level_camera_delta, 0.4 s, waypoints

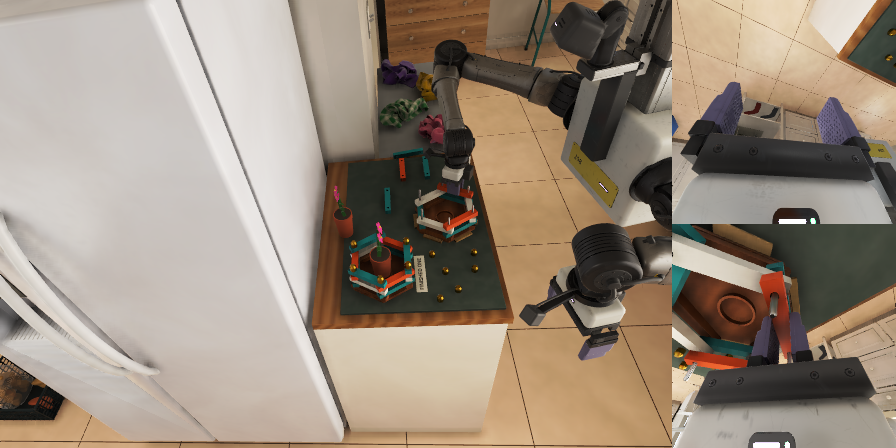R 231 951 1025, 0 100 0, 54 0 84, 17. L 295 689 381, 0 100 0, -15 0 99, 94. Base. Camera 1036, -11 71 69, 99 15 0

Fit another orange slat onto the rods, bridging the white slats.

R500501500500500500516 L500500500
